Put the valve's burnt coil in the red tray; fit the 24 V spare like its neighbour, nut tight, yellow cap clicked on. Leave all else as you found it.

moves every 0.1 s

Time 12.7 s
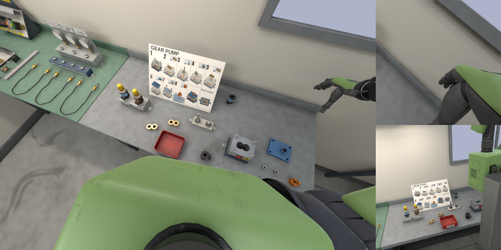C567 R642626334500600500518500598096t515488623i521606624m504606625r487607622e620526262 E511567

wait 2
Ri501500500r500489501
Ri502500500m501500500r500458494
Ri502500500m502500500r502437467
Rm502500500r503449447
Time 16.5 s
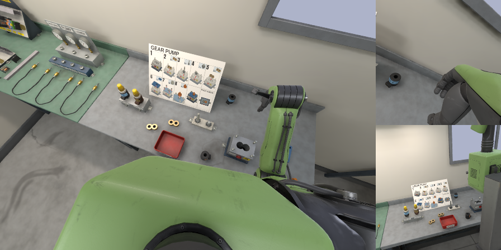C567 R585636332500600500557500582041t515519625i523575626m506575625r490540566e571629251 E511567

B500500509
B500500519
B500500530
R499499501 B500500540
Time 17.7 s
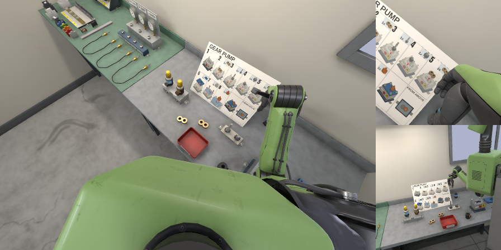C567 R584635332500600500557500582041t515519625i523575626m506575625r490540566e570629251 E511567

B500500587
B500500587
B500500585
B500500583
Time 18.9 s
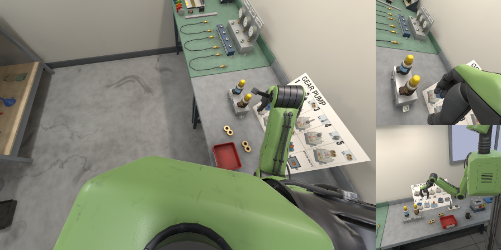C567 R585635332500600500557500582041t515519625i523575626m506575625r490540566e570629252 E511567

R500500499 B500500515
R501500499
hold
hold
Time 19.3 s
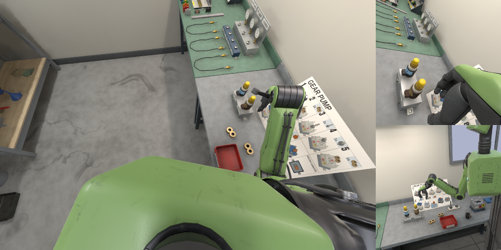C567 R585635332500600500557500582041t515519625i523575626m506575625r490540566e571629251 E511567

hold
hold
E496499
E478496
E448491
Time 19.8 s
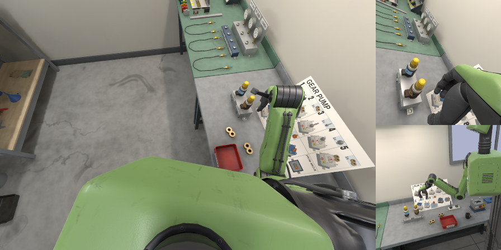C567 R583636333500600500555500583041t515519625i523575626m506575625r490540566e570629252 E510567

E413485
E383480
E365477
E361477
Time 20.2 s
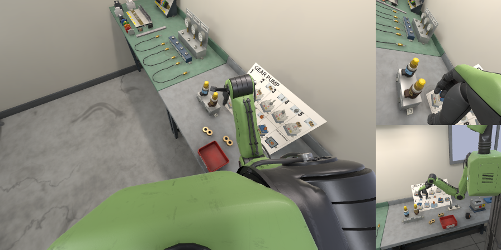C563 R537637357500600500517500598041t515519625i523575626m506575625r490540566e558630277 E486563

E373479
E399483
E435489
hold
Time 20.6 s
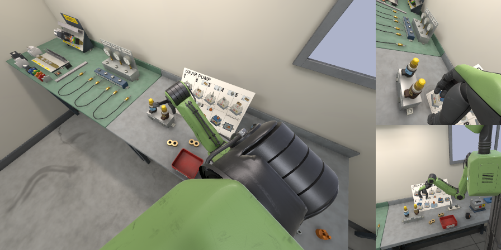C558 R479638359500600500471500596041t515519625i523575626m506575625r490540566e533631297 E460558

hold
hold
hold
hold
hold
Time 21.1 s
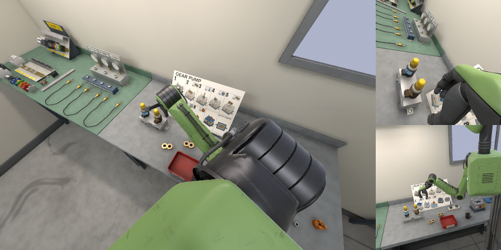C558 R473638357500600500467500594041t515519625i523575626m506575625r490540566e530631298 E457558

R495502505500499500500
R489504511
R481506519500497500500
R475507525500496500500
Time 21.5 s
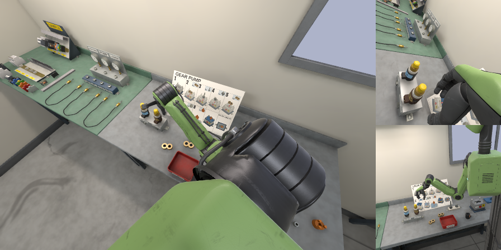C558 R467640363500600500464500593041t515519625i523575626m506575625r490540566e526631300 E457558

R472508528500496500500
R473507528500496500500
R478506523
R485504516501498501500
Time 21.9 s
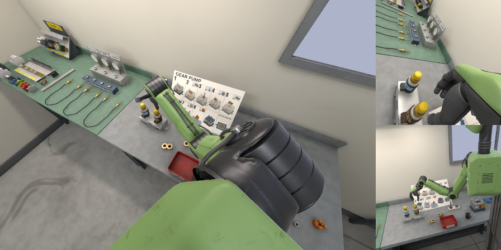C558 R458643373500600499460501592041t515519625i523575626m506575625r490540566e516627305 E457558

R493502508
R498500502501499500500
hold
hold
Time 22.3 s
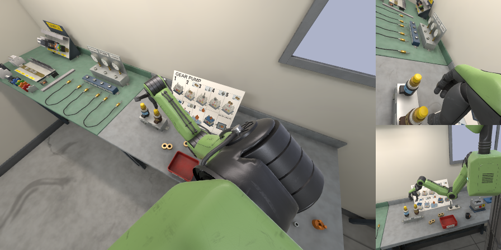C558 R456643374500600500459500591041t515519625i523575626m506575625r490540566e515626306 E457558

R499506496500499500500t500504500i500496500m500496500
R497514493500498500500t501509498i500495499m500496499r500500499
R497524493500497500500t500503500i500497500m500497500r500500501
R498530496500497500500t501507499i500496499m500497499r500500499
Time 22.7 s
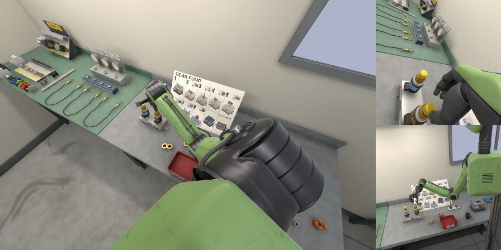C558 R456650372500600500456500590032t515524624i523571625m506572625r490540566e516628303 E457558

R500528498t501515497i499493499m500493498r500500497
R500521499500499500500t500503500i500496500m500496500r500501500
R500511500t499500501i501498501m500497501r500500501
Rt499494502i501498501m500503502
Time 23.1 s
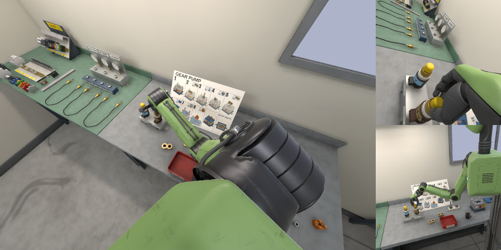C558 R455657372500600500455500589022t515529624i524566625m506567625r490540566e517629301 E457558

Ri500496500
Rt500497500i500494500m500503500
Ri500494500
Rt501513497i499495498m500493498r500500499
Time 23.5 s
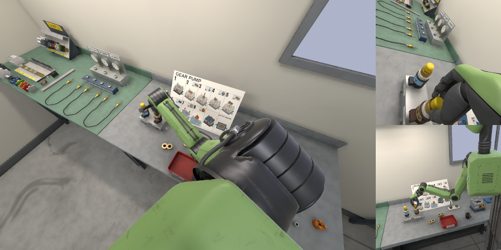C558 R456657372500600500455500589025t515526624i524562626m506570625r490540566e517629300 E457558

Rt502525492i498490496m500487496r500500497
Rt503533487i497486493m500484494
Rt503528488i497485494r500500497
Rt502524490i498487495m499488495r500500497
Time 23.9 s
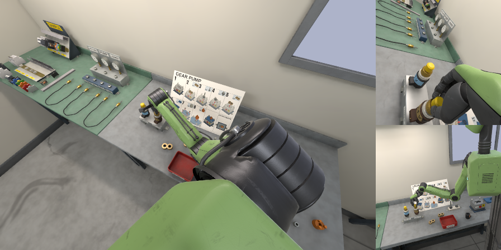C558 R456657372500600500455500589014t516534623i524561625m506565624r490540562e517629300 E457558

Rt502519493i498490497m499491497r500500498
Rt501507498i499497499m500497499r500500501
R500498501t500499500i500501500m501501500
R501498502t500498500i500502500m501502500
R502498503500501500500t500497500i500503500m500503500
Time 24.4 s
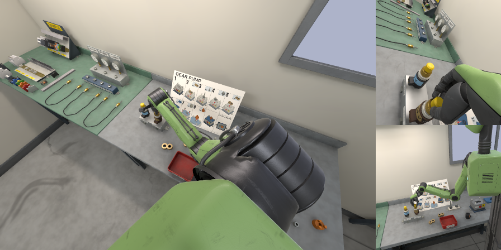C558 R456657372500600500455500589019t516531624i524563625m506567625r490540563e517629301 E457558

Rm500503500
R501500501t499499501i499500500m500497501r500500503
R500501500t499499501i500501500m500496501
Rr500500503
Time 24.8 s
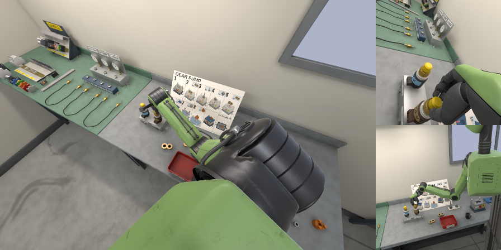C558 R456657373500600500455500589022t515528624i523565625m506566625r490540565e517629301 E457558

Rm500495500
Rm500494500
hold
Rt500506499i500498500m500498499
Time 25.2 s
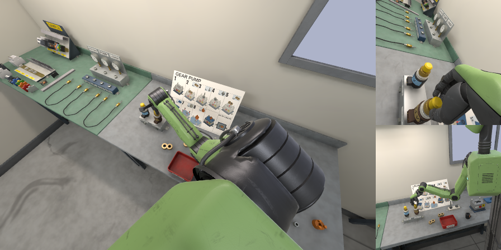C558 R456657373500600500455500589021t515528625i524566625m507562626r490540566e517629301 E457558

Rt501514496i499494499m499495497r500500497
Rt501516495i499493498m499493496
Rt501515496m500492497r500500497
Rt501517495i499492498m500490496r500500497
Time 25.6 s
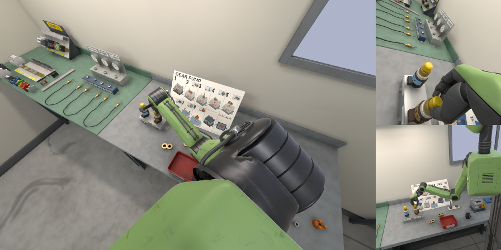C558 R456657373500600500455500589016t515531624i524563625m506561625r490540563e517629301 E457558

Rt502520493i499491497m500489495r500500497
R498499500t502522492m499488495r500500497
Ri498491497r500500497
hold
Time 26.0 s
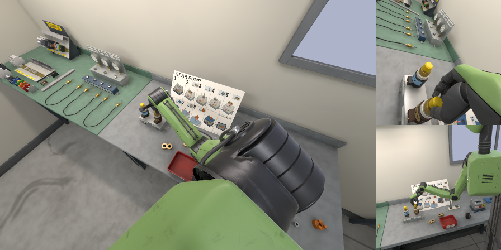C558 R456657373500600500455500589016t515531624i523563625m506561625r490540559e517629301 E457558

Rt502525491i498490497m500488495r500501497
R499499500t502523492
R499497500t503528489i499488496m500486494
R499494500t503531487i498487496m499485493r500501499
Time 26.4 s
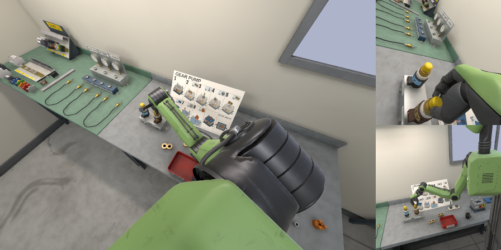C558 R456657373500600500455501589015t515531624i524563625m506561626r490541557e517629301 E457558

R498491500i498487495m499485492
R498487500r500502499
R499486499i498487495
R500489500500501500500
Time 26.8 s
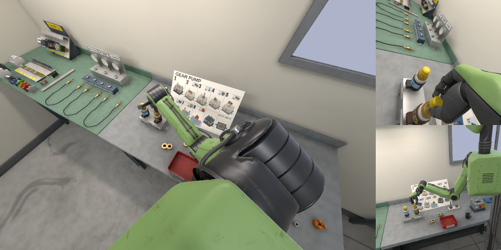C558 R455653373500600500455500589015t515532624i524562625m505561625r490543556e516629302 E457558

R500492500t502523492i498490497m501488495
R500491500t502521492i499491497m501489495
R500493499
hold
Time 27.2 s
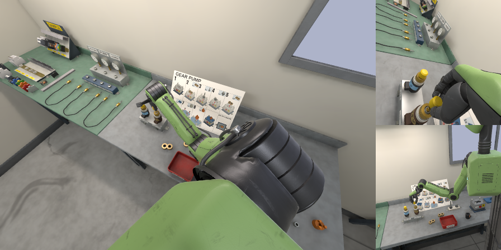C558 R456649373500600500456500590015t515532624i524563625m507561626r490543555e516628303 E457558

R500499500
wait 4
R500500499
hold
hold
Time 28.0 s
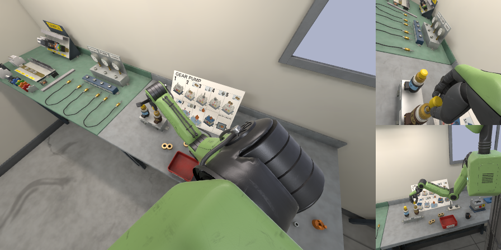C558 R456649373500600500456500590015t515532624i524563625m507561626r490543555e516628303 E457558

hold
R496495498500499500500t503519493i498492497m499489495
R491492495500497500500t502517495m499490496
R480500490500492500500t502516495i498493498m499491496
R470515486500488500500t502515495
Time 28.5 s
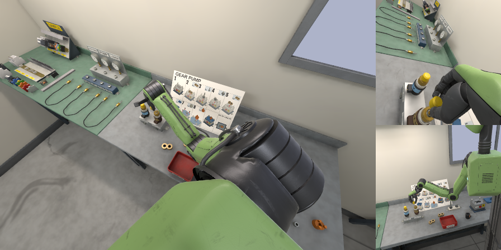C558 R453647371500600500453500588016t515531624i524563625m506561626r490543555e513628302 E457558

R463530483500485500500i499494498m500492496
R462539482500485500500m500492497
R464546482500486500500t501515495i499493498
R467548483500488500500t501517494i499492497m499491496
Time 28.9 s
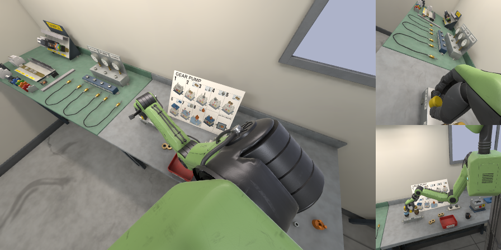C558 R437663364500600500435500576016t516531624i524563625m507561626r490543555e505628296 E457558

R470551485500490501500t501519493i498491497m499490495
R474552488500492501500t501520493i498490497m499489495
R481551491500495501500
R488545494500497501500m500490496
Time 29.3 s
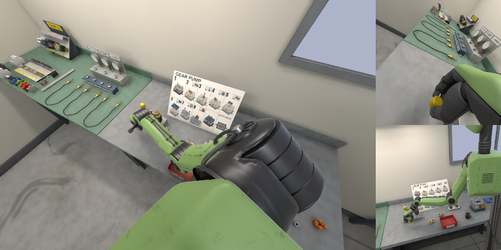C558 R428681359500600500427501568015t516532624i523563625m506561625r490543555e498627294 E457558

R495534497
R498521499t501515496i499493498m500492497
R500510500t500505499i500498500m500497499
R500503501500500500500t500499500i500501500m500501500
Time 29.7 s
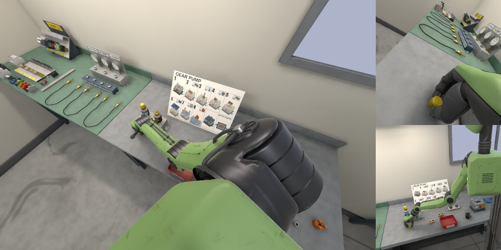C558 R425694358500600500426500567016t515531624i524563625m506561625r490543555e496625295 E457558

Rt500498500i500502500m500502500
Rt500497500i500504500m500503500
R501501500t500497500i500504500m499504500
Rt500493500i500506500m500509500r500498504
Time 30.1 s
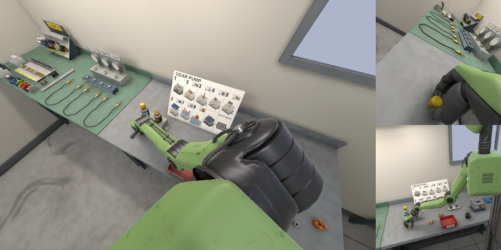C558 R425694358500600500426500567021t515529624i524567625m506564625r490543555e496625295 E457558

Rt500492500i500503500m500510500r500497506
R500501500t500493500m501509500r500498507
R500499500t499492500i500503501m501508500r500499506
R500490500t499493500i500504501m501507500r500500504
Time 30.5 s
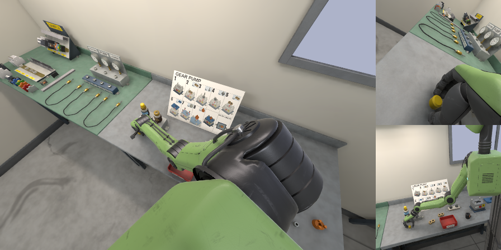C558 R425694358500600500426500567038t515520624i524571625m506575625r490541563e496625295 E457558

R500477500t500497500i500504500m500503500r500500503
R501460501498504502500t500501500m500498500
R505449502495510504500t500503500m500496500
R510443506493516506500
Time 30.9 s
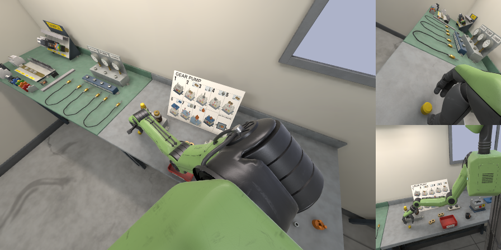C558 R426679359497600497430500571042t515518624i524575625m507576625r490541566e498627293 E457558

R516444509491520507500
R524448512491525508500
R532452515491530510500
R541461518493533510500
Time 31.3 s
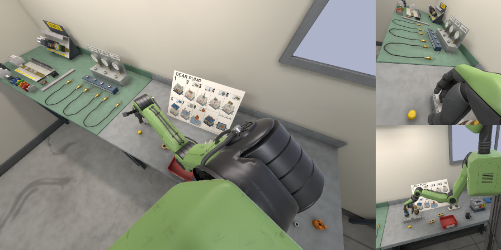C558 R435658363483598488458503591041t515519624i524575625m507575625r490541566e505628296 E457558

R546470520494533510500
R547485520496530509500
R543499519498526507500
R530514513498517504500
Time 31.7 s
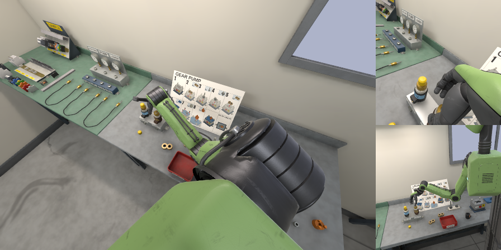C558 R452650371466594493498506600041t515519624i524575625m507575625r490541566e519630300 E457558

R515523507499508502500t500503500i500496500m500496500
R505528502500502501500t500504500
R501526501501499500500i500495500m500495500
R500516500t500504500i500496500m500495500
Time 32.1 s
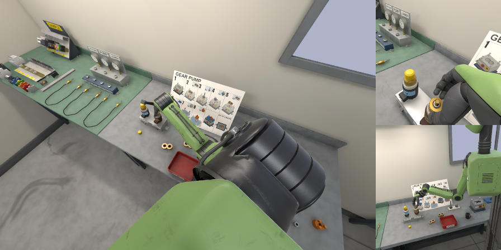C558 R456660372464593495505507600033t515522624i524571625m507571625r490541566e523631298 E457558

Ri500496500
R500501500500500500500t500503500i500496500m500501500
Rt500504500i500496500m500501500
R500500499i500501500
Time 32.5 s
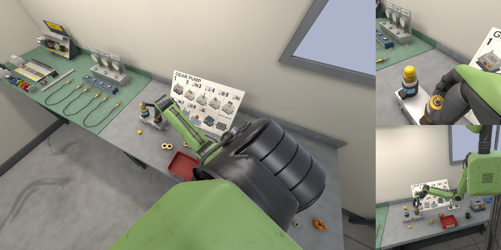C558 R456662372464593495504507600028t515526624i524567625m507570625r490541566e523631297 E457558

Rt500499500i500499500m500499500
R500500500500498499500t501509497i499493498m499494498r500500499
R498499501500491491500t502519494i498487496m499489496r500500497
R496499501501481484500t503527491i498485496m499486495
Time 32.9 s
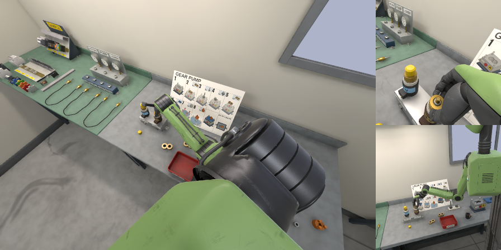C558 R456662373468595494500507600025t516527624i524566625m506568625r490541565e522631298 E457558

R495499500503472479500t502526491r500500497
R495499499505467478500t502527490m500489496r500500497
R495499498507463478500t501519494i499490497m500494498
R496500498509461479500t501518495r500500497
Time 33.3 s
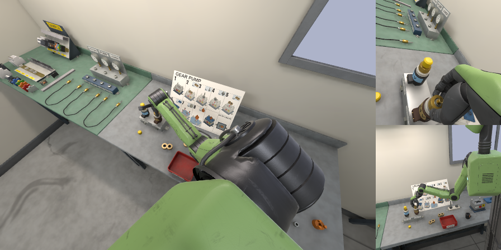C558 R456662373501600494459506591023t515528624i524566625m506567625r490541561e516629302 E457558

R497500497512462481500
R498501496513464484500i498491498r500501497
R499501496513469487500r500501497
R499501497512474490500
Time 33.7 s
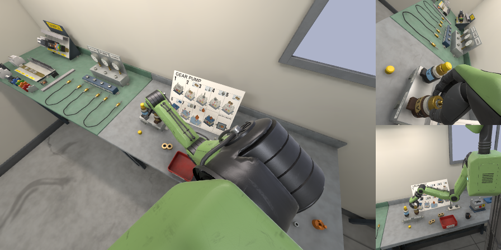C558 R455662372522596517422506562024t515528624i524566625m506567625r490542558e514629299 E457558

R500501498508484494500t501520494i498490497m500493497r500501498
Rt501523492i498488496m500491496
Rt502525491i498487496m500490496r500501499
Rt502526490i498486496m500489496
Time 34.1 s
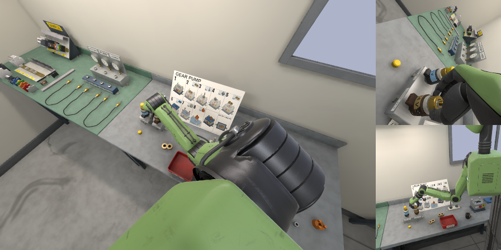C558 R455662372524593528414507551023t515528624i524566625m506567625r490542556e515630297 E457558

Rt501520493i499490497m500492497
Rt500507498i500496499m500497499
R500500500t500499500i500501500m500501500
R500499500t500498500i500502500m500502500
R500499500500501500500t500497500i500503500m500503500
R502500499500507506500t500496500i500504500m500504500
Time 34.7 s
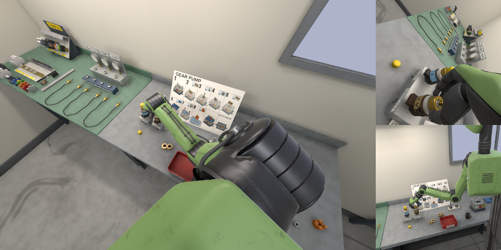C558 R455661372523594527415506552029t515525624i524569625m506570625r490543555e515630297 E457558

R503502498499513512500t500492500i500508500m500508500r500498505
R505503497499518518500m500506500r500497506
R506502497500519521500r500497507
R506502496502516523500r500499506
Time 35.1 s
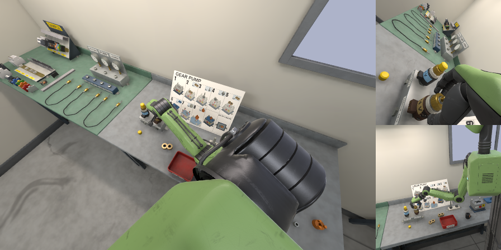C558 R457663371504597523431487571044t515518624i524576625m506576625r490540562e522633294 E457558

R506502496503513523500
R506503496503509520500
R504502496503506516500r500501501
R497502492502501510500m501497500
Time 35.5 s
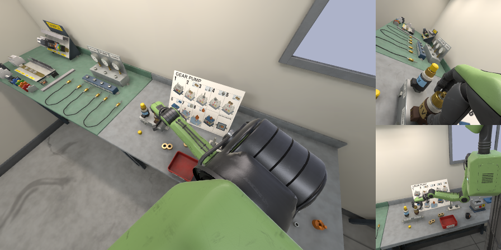C558 R457663369482594527446467577047t515517624i524577625m506580626r490540565e532635287 E457558

R492501486501498504500m501495499r500500501
R492500480500496500500i499499500m501493499
R498500478500497499500m500491498
R508500482m499489498
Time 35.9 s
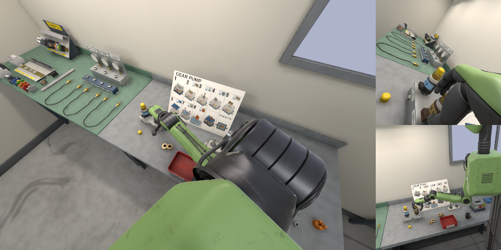C558 R455663362479594527443466575046t515517624i523576625m507579626r490540566e532636282 E457558

R518500490500501500500m499490498
R522499501500502500500
R522501509500503499500
R520502515500504499500m499501501
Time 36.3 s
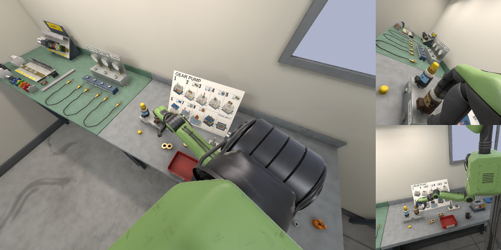C558 R462663362480594528445465576041t515517624i523576625m507571624r490540566e539636281 E457558

R516501517500504500500m499503501
R510500519500504500500i500503501m500504501
R503500521500503499500i500505501m500504501
R492499518i501506501
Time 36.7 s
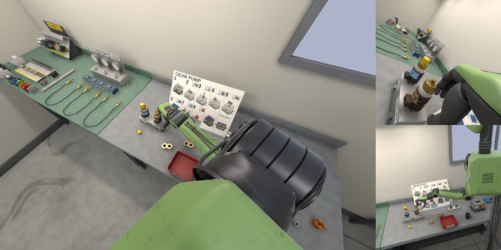C558 R466663369481594529449465579041t515517624i523573625m506575625r490540566e542634286 E457558

R483500509499499500500i501506500
R478499498500498500500i501503500m500501500
R476499490500496500500
R476498484500495500500
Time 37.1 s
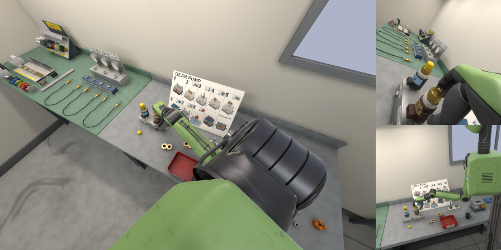C558 R459663370480594528448466578048t515517624i523583626m506576626r490540566e535635286 E457558

R480499481500495499500i502493500
R488499479500495500500i501494500m501495499
R497499478i500498500m501492498
R510500483m500491498
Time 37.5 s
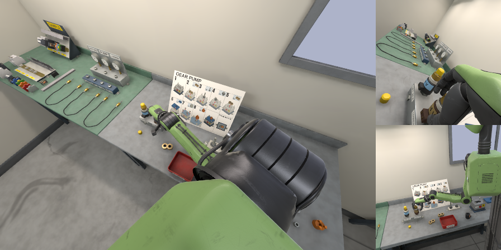C558 R455663362479594527444466575046t515517624i524576626m507579626r490540566e532636282 E457558

R518500490500501500500i499500500m500491498
R522500500500502499500m499493498
R523501509500503499500
R522502515500504500500
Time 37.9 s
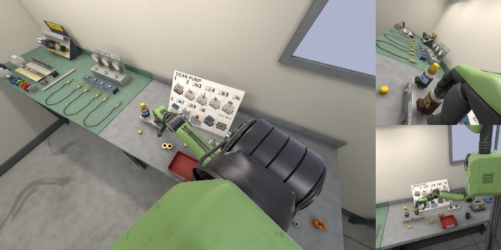C558 R463663363480594528446465577041t515517624i524575625m507571624r490540566e539636282 E457558

R518502517499505500500m499502501
R511501520499504499500i499503500m500504501
R502501522500503499500i499504500m500504501
R491500517500501500500i500505500m500503501
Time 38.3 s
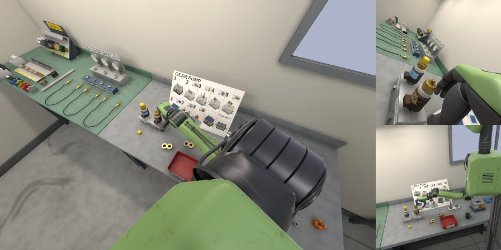C558 R466663369482594529449466579042t515517624i523574625m506575625r490540566e542634286 E457558

R483499508500499500500
R479498497500497500500i501503500
R477498490500496500500
R477499484500495500500i502498500
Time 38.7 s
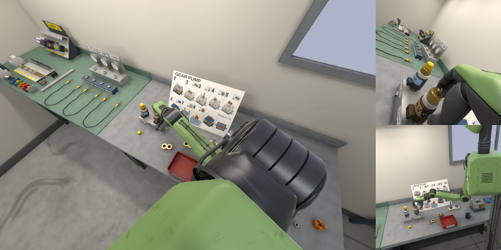C558 R458663369481594528447466578048t515517624i523583625m506578626r490540566e535635286 E457558

R480499481500495500500i502494500
R488499479500496500500i501495500
R498500478500497500500i500497500m501492498
R510500483m500492498
